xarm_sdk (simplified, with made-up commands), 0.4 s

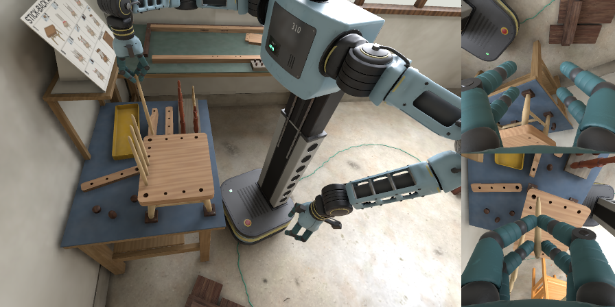R 534 -231 1127, -2 0 -100, -100 -4 2, 0, tips 19 -8 130, 19 5 131, -19 10 131, -19 -12 131. L 198 381 864, 15 -15 -98, 71 71 0, 50, tips 19 33 131, 19 -33 131, -19 -33 131, -19 33 131. Base. Camera 580 531 1595, -33 -54 -77, -90 43 9
right.set_servo_cartesian([534.2, -231.1, 1126.6, 179.1, 0.0, -87.5])
right.set_gripper_position(0)
right.move_thumb(18.6, -7.6, 130.4)
right.move_index(18.6, 5.5, 130.5)
right.move_middle(-18.6, 10.3, 130.9)
right.move_ring(-18.6, -11.9, 131.2)
left.set_servo_cartesian([197.7, 380.6, 864.0, -179.9, 11.9, 135.0])
left.set_gripper_position(377)
left.move_thumb(18.6, 33.1, 131.3)
left.move_index(18.6, -32.7, 131.3)
left.move_middle(-18.6, -32.7, 131.3)
left.move_ring(-18.6, 32.7, 131.3)
base.move(0.0, 0.0, 0.0)

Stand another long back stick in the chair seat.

right.set_servo_cartesian([565.9, -153.6, 1126.6, 179.5, 0.1, -89.8])
right.set_gripper_position(4)
right.move_thumb(18.6, -5.6, 129.5)
right.move_index(18.6, 2.3, 128.5)
right.move_middle(-18.6, 5.1, 128.9)
right.move_ring(-18.6, -6.3, 129.2)
left.set_servo_cartesian([197.8, 380.9, 863.8, -179.9, 12.0, 135.0])
left.set_gripper_position(376)
left.move_thumb(18.6, 33.3, 131.4)
left.move_index(18.6, -32.9, 131.3)
left.move_middle(-18.6, -32.9, 131.3)
left.move_ring(-18.6, 32.9, 131.3)
base.move(-0.1, -0.1, 0.0)
